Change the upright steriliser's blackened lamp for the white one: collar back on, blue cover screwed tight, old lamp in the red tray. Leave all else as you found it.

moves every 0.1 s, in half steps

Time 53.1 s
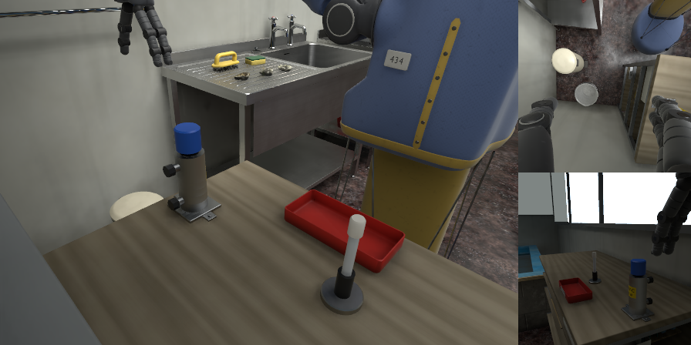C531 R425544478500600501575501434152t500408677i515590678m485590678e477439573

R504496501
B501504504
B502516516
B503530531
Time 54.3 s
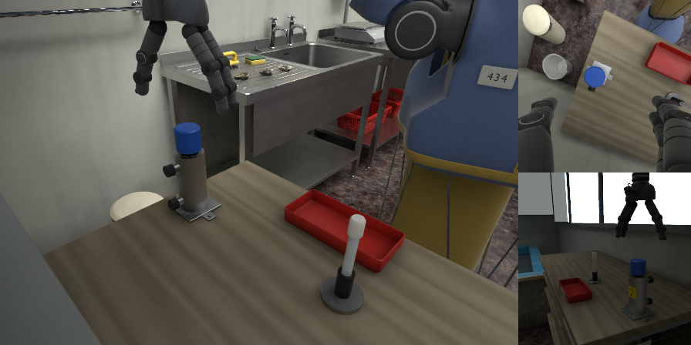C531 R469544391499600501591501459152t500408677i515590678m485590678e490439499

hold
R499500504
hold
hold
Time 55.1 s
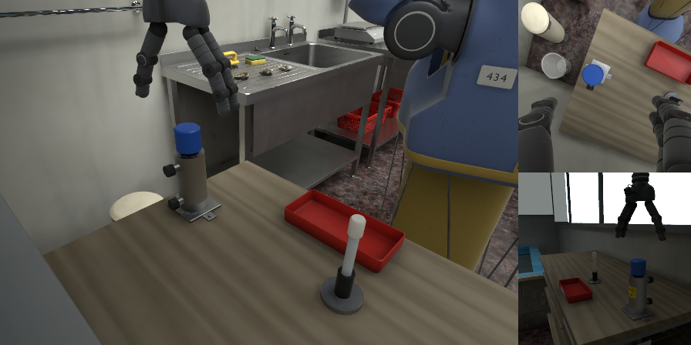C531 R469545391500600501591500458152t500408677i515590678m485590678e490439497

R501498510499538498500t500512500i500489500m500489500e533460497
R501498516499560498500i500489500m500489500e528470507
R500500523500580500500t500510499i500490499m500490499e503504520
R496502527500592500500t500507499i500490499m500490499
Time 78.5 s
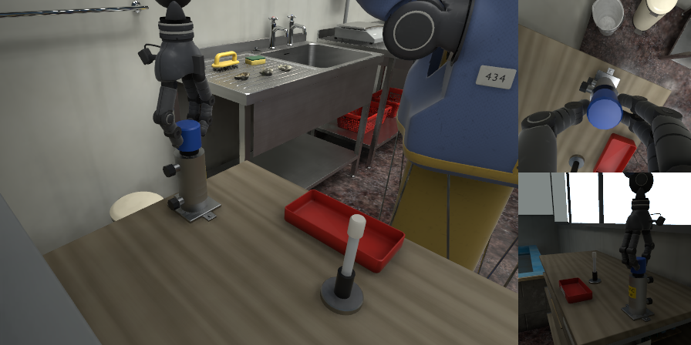C531 R465568405500600500533500594042t500466676i515530677m485531678e502425495

R509496501498404501500
R509496501500402500500
R509498501499402498500
R509498501499402498500
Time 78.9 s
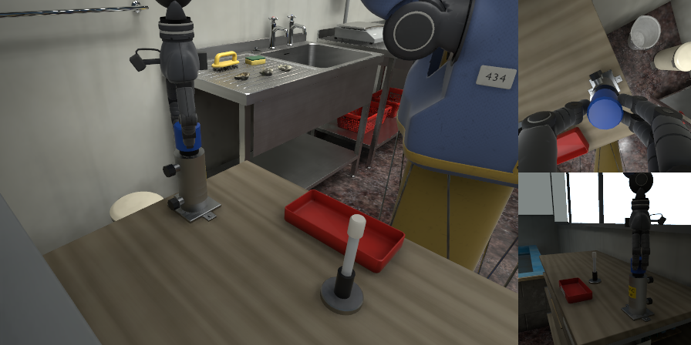C531 R466568404500600500462500593042t500466676i515531677m485532678e506420490

R508496504498402501500e517480475
R508498504498404501500
R508498504500406500500
R506496504499420498500e491510503
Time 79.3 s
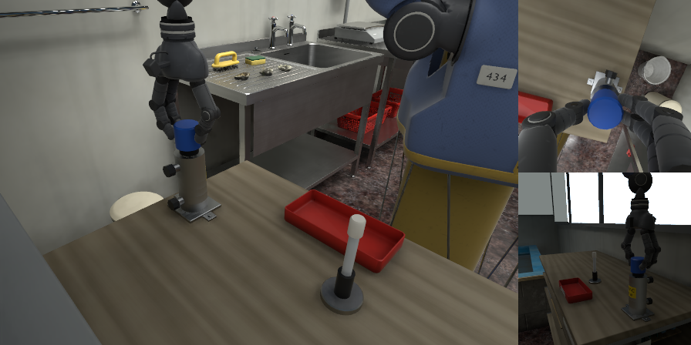C531 R466568404499600500411499546042t500466676i515531678m485532678e511415485

R505498502499442498500e468534530
R506498504499468498500e471532527
R506498504500490500500
R505498502
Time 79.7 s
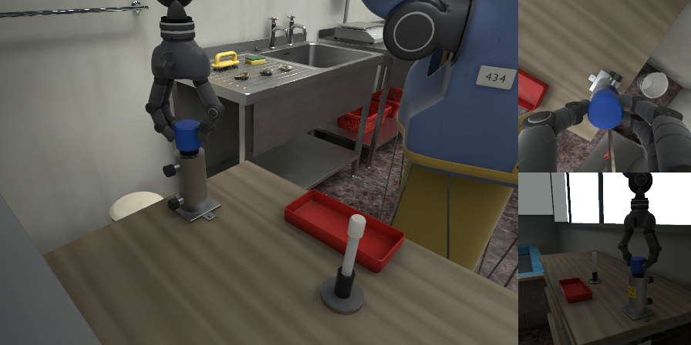C531 R466568404500600500404500527042t500467676i515531678m485532678e508419490

hold
R503496501500500500500
hold
hold
hold
R503496501500500500500
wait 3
Rt500522493i500486496m500482495
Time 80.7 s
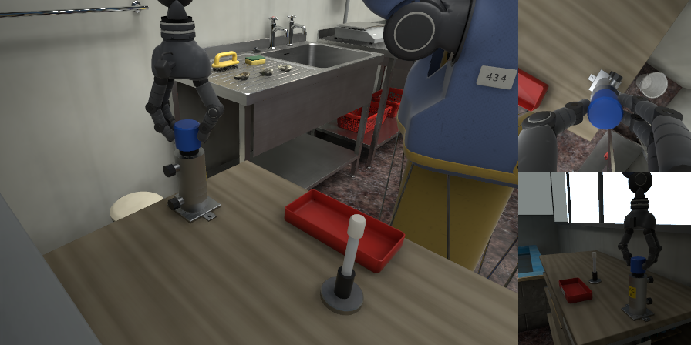C531 R466568404499600500404499527042t500466676i515531678m485532678e508419489

R503498503500502500500t500511497i500493498m500491498e486514507
R505498502499504498500t500499500i500500501m500500501e478524516
R505498502499506498500t500498500i500501500m500501500e475528519
R505498502500512500500t500497500i500502500m500502500e472534522
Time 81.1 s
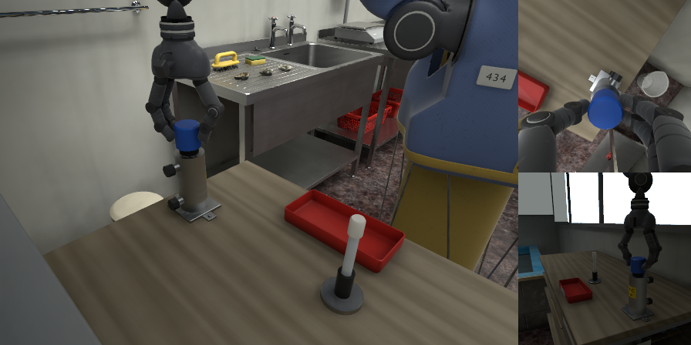C531 R466568404500600500405500530047t500464676i515533678m485534678e505422492

R503498503502532499500t500497500i500503500m500503500e455556536
R503498501502554499500t500494500i500508500m500507500e455556535
R503498501500574500500i500508500m500506500
R504496501500590500500i500506500
